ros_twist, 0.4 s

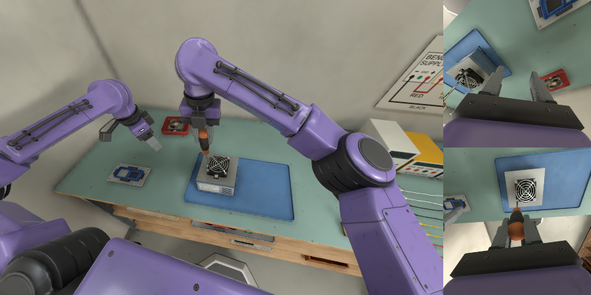R 423 162 300, 0 1 -100, 20 -98 -1, 29. L 430 368 212, 17 -11 -98, 57 82 0, 56. Base. Head 16 50. Camera 125 22 642, 62 18 -77, 28 -96 0

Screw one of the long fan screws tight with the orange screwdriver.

right_twist: {linear: {x: 0.001, y: 0.002, z: 0.001}, angular: {x: 0.00, y: -0.01, z: 2.23}}
right_gripper: {position: 0.019}
left_twist: {linear: {x: 0.000, y: 0.000, z: 0.000}, angular: {x: 0.00, y: 0.00, z: 0.00}}
left_gripper: {position: 0.056}
cmd_vel: {linear: {x: 0.000, y: 0.000}, angular: {z: 0.000}}
head: {pan: 0.00, tilt: 0.00}
